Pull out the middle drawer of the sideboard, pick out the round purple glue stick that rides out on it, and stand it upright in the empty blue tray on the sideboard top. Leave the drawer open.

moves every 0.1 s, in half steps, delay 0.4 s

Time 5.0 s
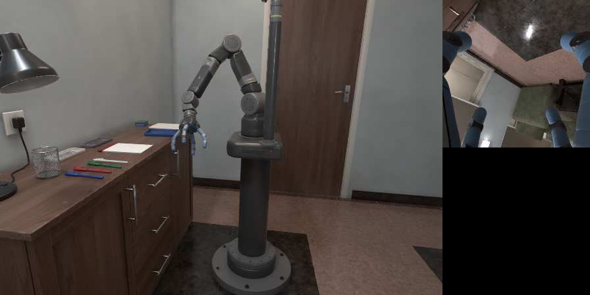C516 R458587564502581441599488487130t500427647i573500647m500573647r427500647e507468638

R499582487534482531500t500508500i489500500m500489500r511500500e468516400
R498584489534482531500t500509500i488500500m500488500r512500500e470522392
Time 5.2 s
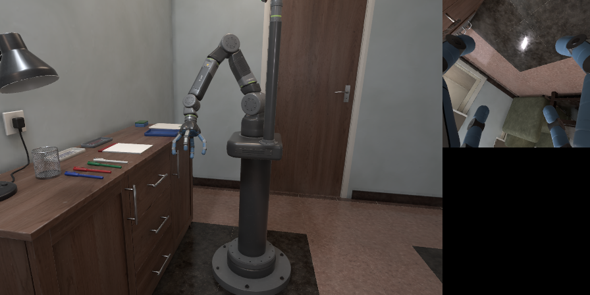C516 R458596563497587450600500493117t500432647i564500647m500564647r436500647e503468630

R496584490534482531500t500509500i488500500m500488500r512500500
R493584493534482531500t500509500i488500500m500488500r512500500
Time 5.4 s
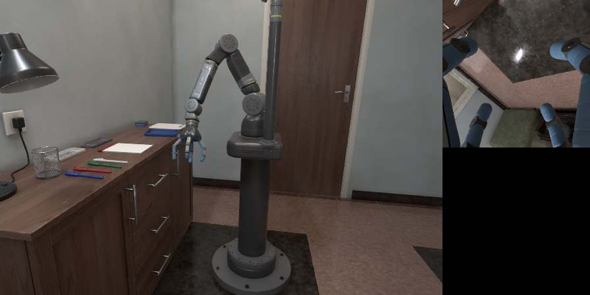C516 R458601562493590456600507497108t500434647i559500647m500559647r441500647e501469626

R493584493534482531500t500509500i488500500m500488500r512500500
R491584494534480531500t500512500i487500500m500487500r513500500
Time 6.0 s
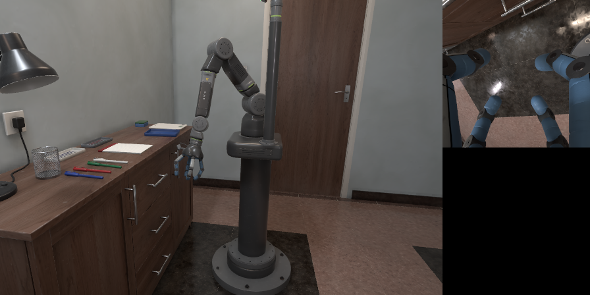C516 R456622561474594480594530518071t500451647i539500647m500538647r462500647e493476600

R485582498531482530500t500510496i483500493m500483493r517500493
R485578498530482529500t500504500i499500500m500501500r499500500
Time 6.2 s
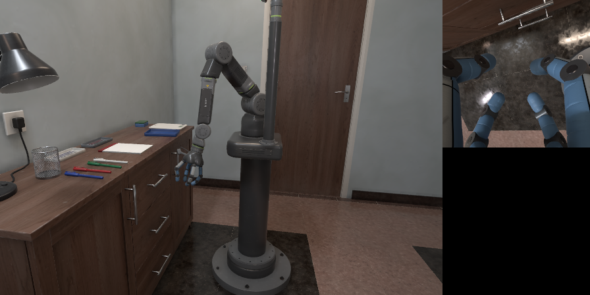C516 R455631560465593489589537528054t500461647i531500647m500531647r469500647e491484585

R486574500528484525500t500505499i495500499m500495499r505500499
R488566500525486525500t500497502i508500503m500508503r492500503
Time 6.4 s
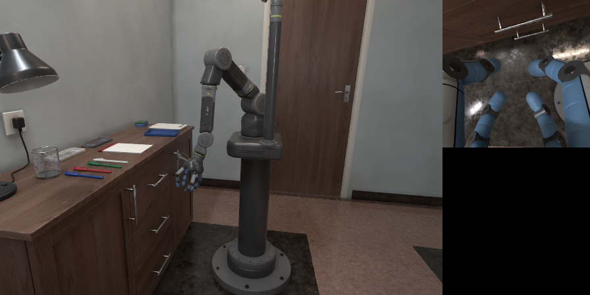C516 R453636560459591493585540534047t500466647i530500647m500530647r470500647e491487580

R488558500522488519500t500500501i506500502
R491548501518490517500m500506502r494500502
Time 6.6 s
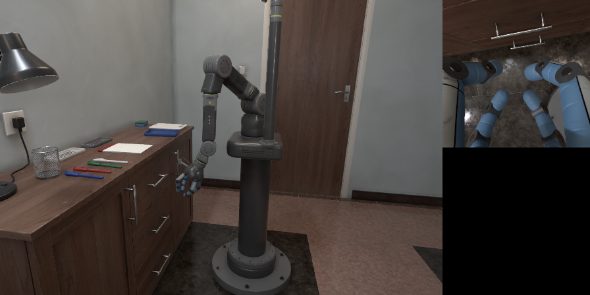C516 R452643560452588499579544542035t500470645i521500643m500521643r479500643e490495571

R493538500514492515500
R496524500
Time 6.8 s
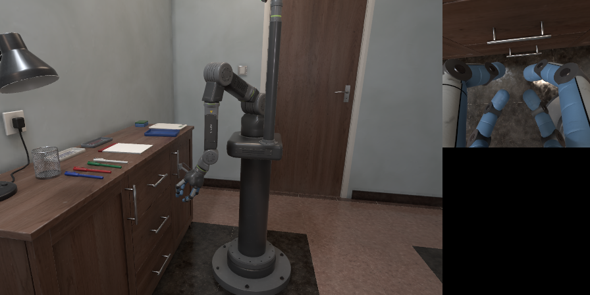C516 R450650560444583504572546551036t500471645i523500645m500523645r477500645e492507561

hold
hold
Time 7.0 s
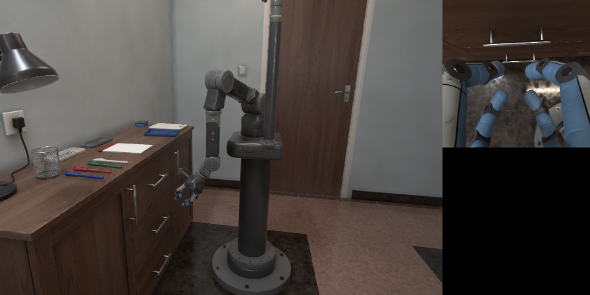C516 R449653561441580507569547555040t500470646i527500646m500527646r473500646e493510558

hold
R488514500
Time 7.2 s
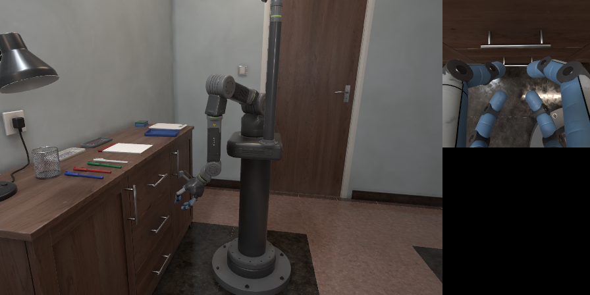C516 R449656560437577508566547558041t500471646i528500647m500528647r471500647e494516555

R478528502
R463546505
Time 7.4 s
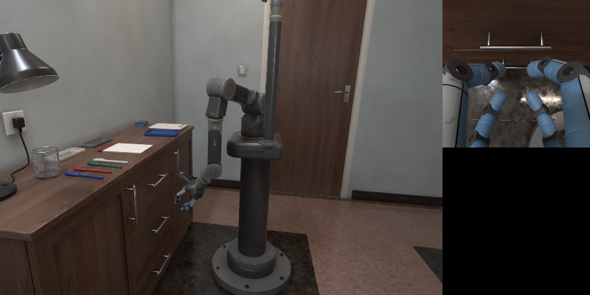C516 R448657561436576509565548559041t500471646i529500647m500529647r471500647e495518554

R454558505
R442570506502498499500
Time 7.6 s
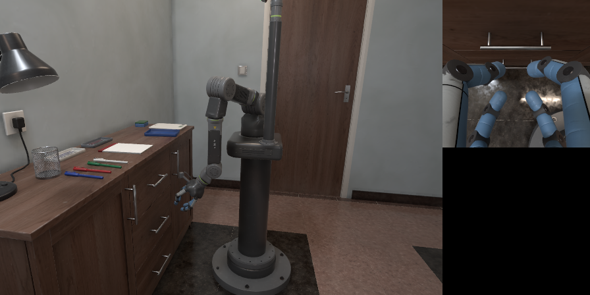C516 R448657561436576509565548559041t500471646i529500647m500529647r471500647e495518554

R436578507
R433580509
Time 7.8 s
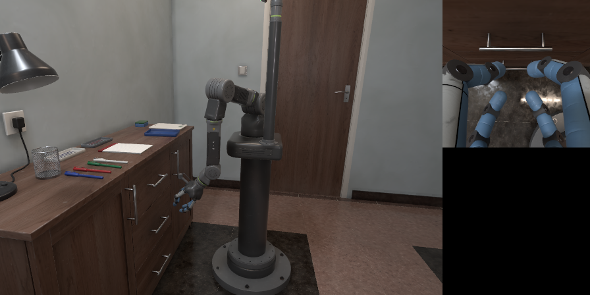C516 R446660561436576509565548559041t500471646i529500647m500529647r471500647e494520554

R437578509
R442572508
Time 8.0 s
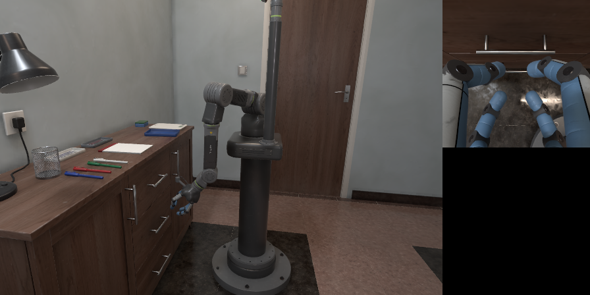C516 R442665561436576509565548559041t500471646i529500647m500529647r471500647e492524554

R449564506
R454554505
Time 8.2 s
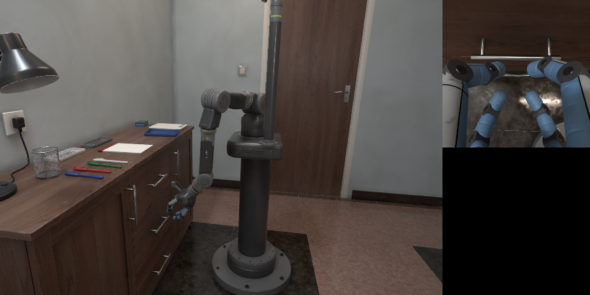C516 R437671562436577509565547560041t500471646i529500647m500529647r471500647e489531555

R462546503
R469536503
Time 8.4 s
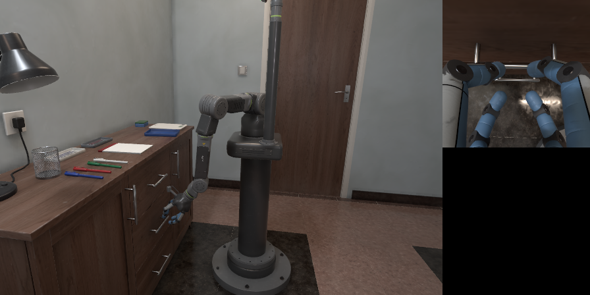C516 R430679563436577509565547560041t500471646i529500647m500529647r471500647e486541557

R478528502
R487516501
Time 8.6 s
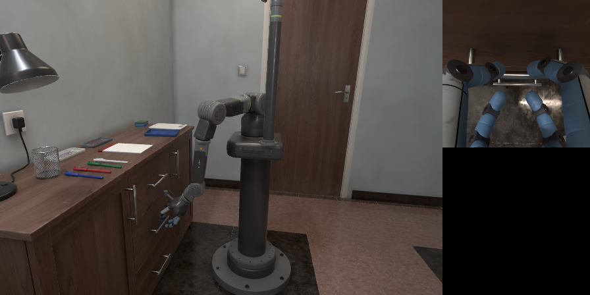C516 R427683563436577509565547560041t500471646i529500647m500529647r471500647e485544558

R494508501
hold
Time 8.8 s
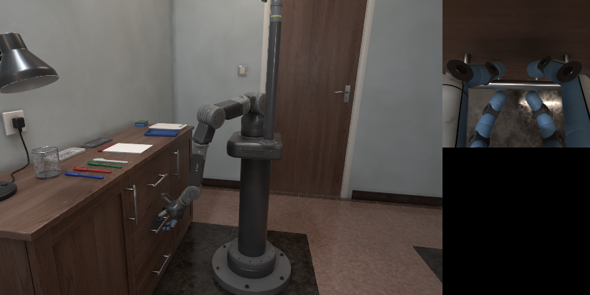C516 R424687563436577509565547560041t500471646i529500647m500529647r471500647e484548559

hold
hold
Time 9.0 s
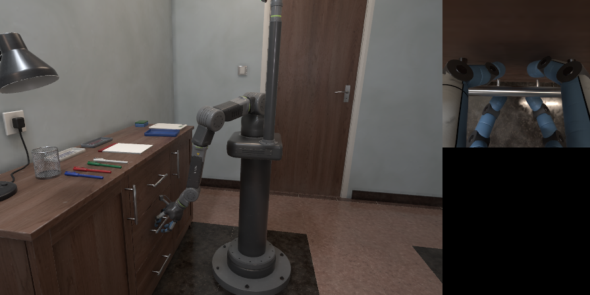C516 R422689564436577509565547560041t500471646i529500647m500529647r471500647e484552560

Rt500505500i495500500m500495500r505500500
hold
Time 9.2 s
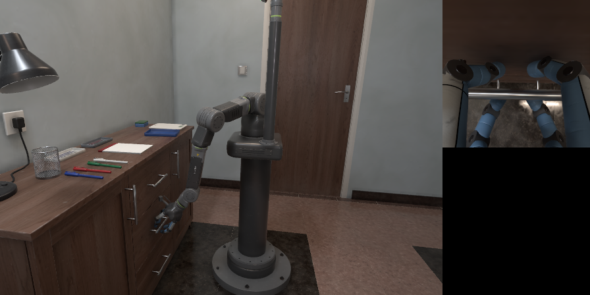C516 R422690564436577509565547560041t500471646i529500647m500529647r471500647e483553560

Rt500505500i495500500m500495500r505500500
Rt500505500i495500500m500494500r506500500
Rt500505500i495500500m500495500r505500500
Rt500505500i495500500m500494500r506500500
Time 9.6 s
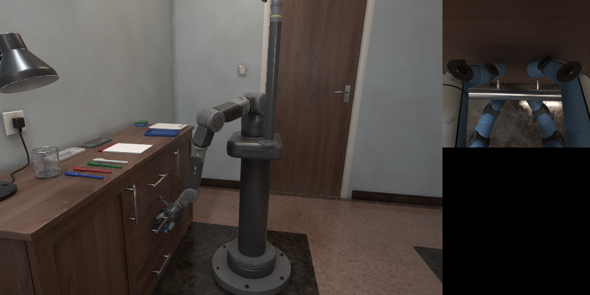C516 R422690564436577509565547560037t500474646i527500647m500527647r473500647e483553560

Rt500505500i494500500m500494500r506500500
Rt500505500i494500500m500494500r506500500
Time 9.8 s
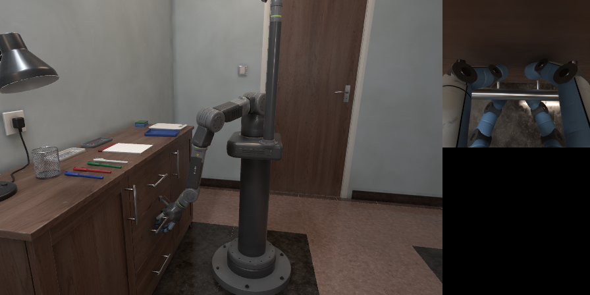C516 R422690564436577509565547560031t500477646i524500647m500524647r476500647e483553560

Rt500505500i494500499m500494499r506500499
Rt500505500i494500499m500494499r506500499
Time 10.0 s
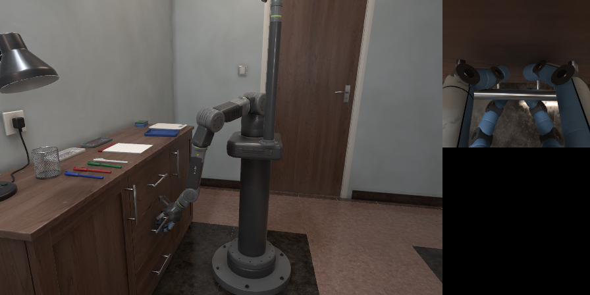C516 R422690564436577509565547560026t500479646i522500647m500521647r479500647e483553560

Rt500505500i494500500m500494500r506500500
Rt500505500
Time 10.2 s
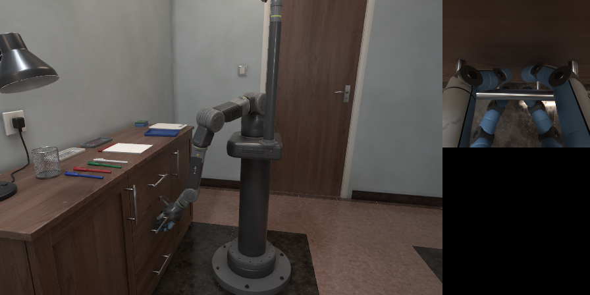C516 R422690564436577509565547560018t500483647i518500647m500517647r483500647e483553560

Rt500505500i495500500m500495500r505500500
Rt500505500i494500500m500494500r506500500
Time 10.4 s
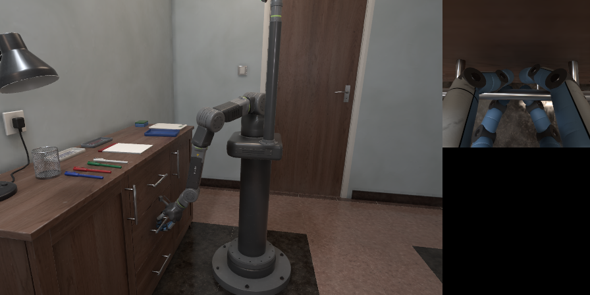C516 R422690564436577509565547560011t500486647i514500647m500514647r486500647e483553560

R504500500t500503499i495500499m500495499r505500499
R512500497t500504497i494500496m500493496r507500496
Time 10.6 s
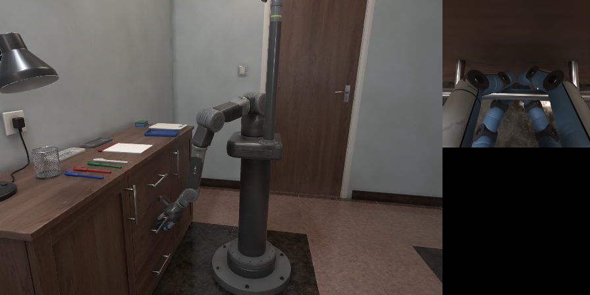C516 R422690564436577509565547560007t500489647i512500647m500511647r489500647e483553560

R523500495
R536500494t500511494i486500492m500486492r514500492
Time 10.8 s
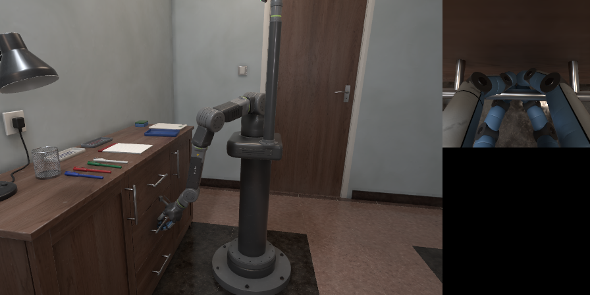C516 R422690564436577509565547560003t500491647i510500648m500510648r490500648e483553560

R552502489t500522488i473501483m500473482r527501482
R573504485t500531479i463501471m500463471r537501470
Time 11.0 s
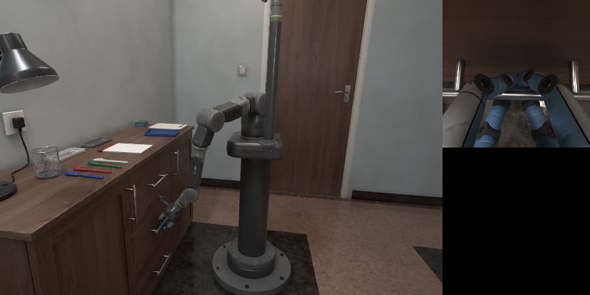C516 R422690564436577509565547560002t500491648i510500648m500509649r491500649e483553560

R588504482t500532478i463502470m499465470r537502469
R599502481r536502470
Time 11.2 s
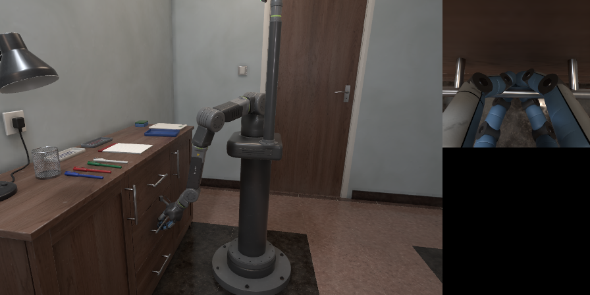C516 R422689564436576509565547560003t500489648i509499647m500508647r491499648e484552560

R608502480t500530479m499466471
R616502477
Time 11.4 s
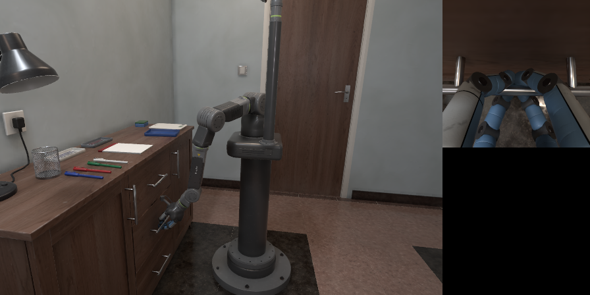C516 R424689564436576509565548560001t500489648i508498647m501506646r493498647e484552559

R623502477
R626502475e567498453
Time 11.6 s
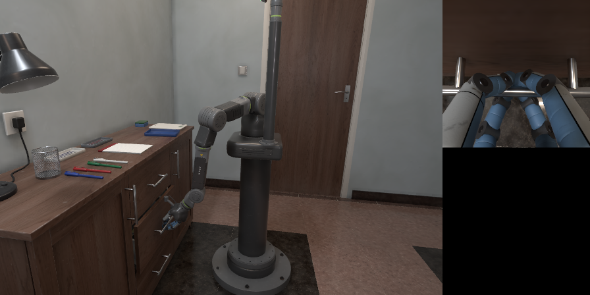C516 R432689562436576509565547559000t500490648i506498646m501505646r494498646e487551557

R626502475e583500448
R629502476e600502442
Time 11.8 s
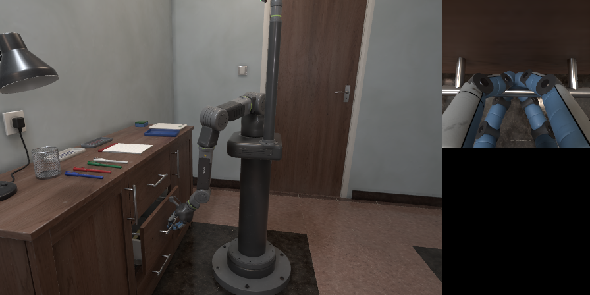C516 R437689561436576509565548559000t500490648i506498646m501505646r494498646e488551555

R624502476e613504443
R623502477e619504449
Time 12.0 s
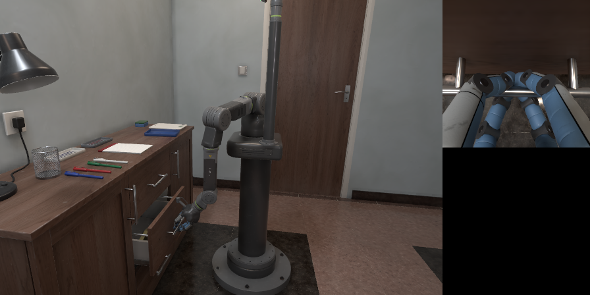C516 R445689559436576509565547559000t500490648i506498646m501505646r494498646e491550553

R618502478e605502460
R612502479e601502470
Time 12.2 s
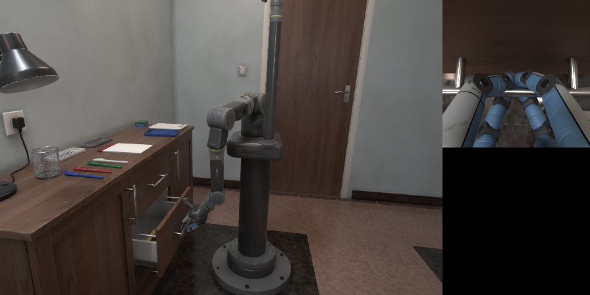C516 R455689558436576509565547559000t500490648i506498646m501505646r494498646e497550549

R603502480e591502476
R594502481e568502484
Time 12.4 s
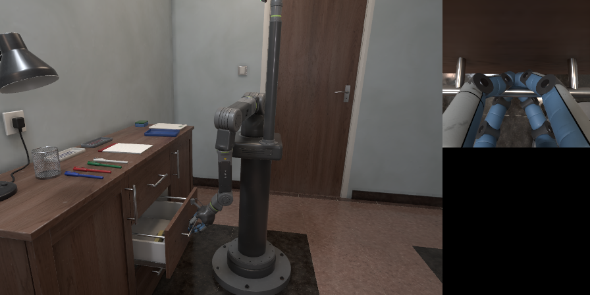C516 R466689555436576509565548559000t500490648i506498646m501505646r494498646e510550542

R585502485e540502492
R578502484e517502497
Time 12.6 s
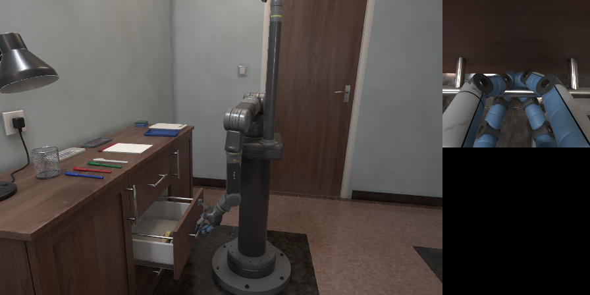C516 R472689554436576509565548559000t500490648i506498646m501505646r494498646e514550541

R570502487e509504499
R563502487e511504498
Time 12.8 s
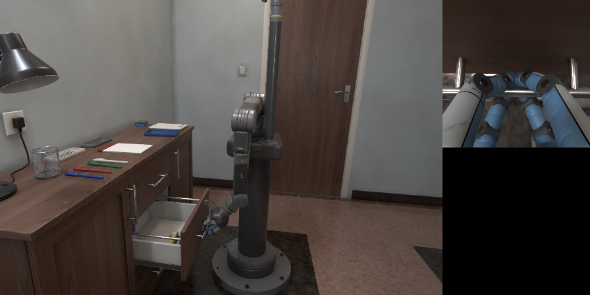C516 R482689552436576509565547559000t500490648i506498646m501505646r494498646e524550538

R552502489e509504499
R544502491e504504500
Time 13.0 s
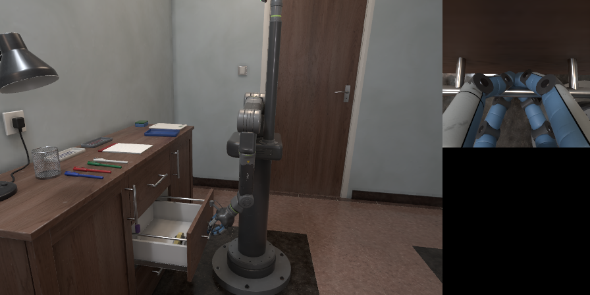C516 R487689551436576509565548559000t500490648i506498646m501505646r494498646e526550538

R535502492e498504501
Re498504501
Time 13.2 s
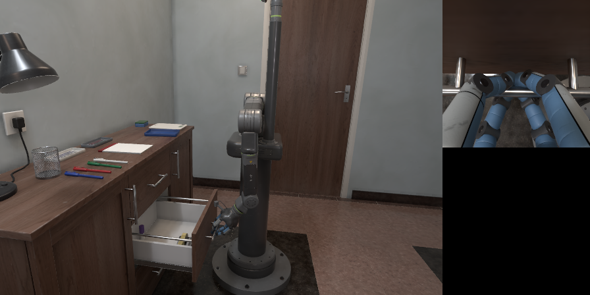C516 R492689551436576509565547559000t500490648i506498646m501505646r494498646e526551538

R518502496
hold
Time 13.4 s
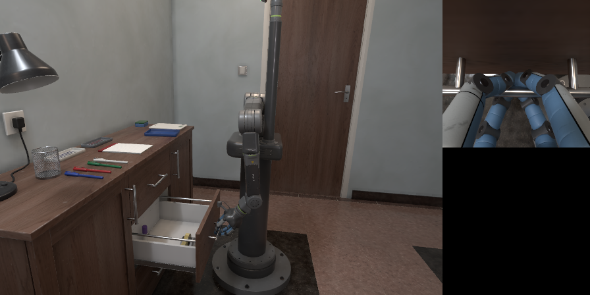C516 R495689550436576509565547559000t500490648i506498646m501505646r494498646e526551538

hold
Rt500517490i481502488m499482488r520502487
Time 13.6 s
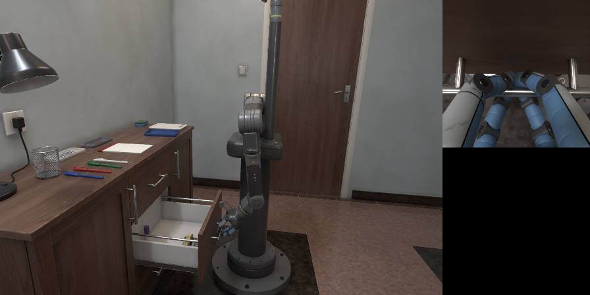C516 R497689550436576509565547559000t500490648i506498646m501505646r494498646e525551538

Rt500502499i500501500m500501500r500501500
R510502496t500500499i502501500m500503500r498501500
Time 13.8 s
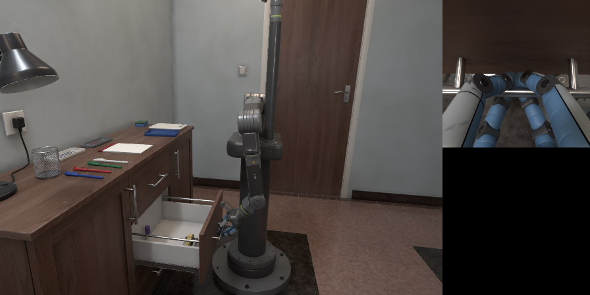C516 R498689550436576509565547559000t500490648i506498646m501505646r494498646e525551538

R508502497t500500499i502501500m500503500r498501500
R505502497t500500498i502501499m500502499r498501499
R502502496t500500498i502501499m500503499r497501499e517500497
Rt500495498i509502500m500508500r492501500
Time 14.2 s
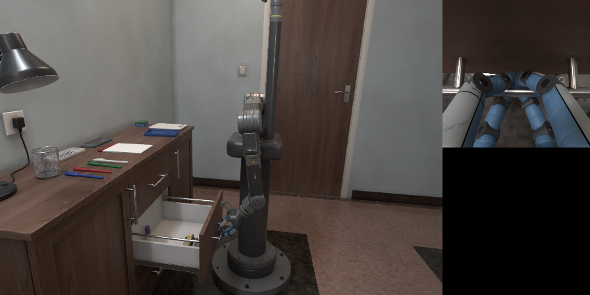C516 R498689550436576509565547559002t500489648i508498647m501507647r493498647e525551538

R500500496t500489497i516502499m499513500r487501500
R499500498t500482497i518502500m499517501r483500500
